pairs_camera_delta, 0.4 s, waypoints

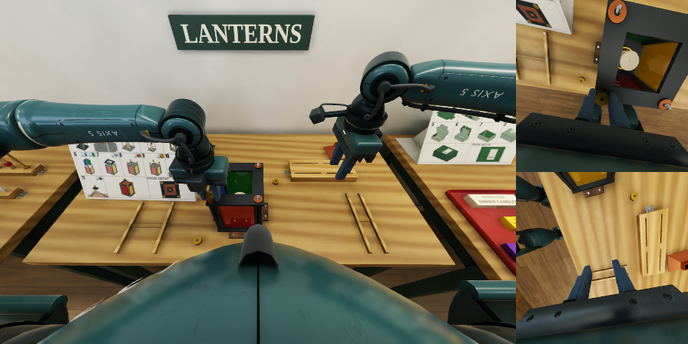R 199 -11 428, 0 66 75, 0 -75 66, 38. L -120 59 436, -1 66 75, 100 5 -4, 23. Base. Head 0 49. Camera 565, 0 -66 -75

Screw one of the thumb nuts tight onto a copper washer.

R: position x=+0 y=+0 z=+0 | L: position x=+1 y=-1 z=-1 rotation rx=-0.4 ry=+34.4 rz=+39.8 grip=-23 | base forward=+0 left=+0 turn_left=+0.0
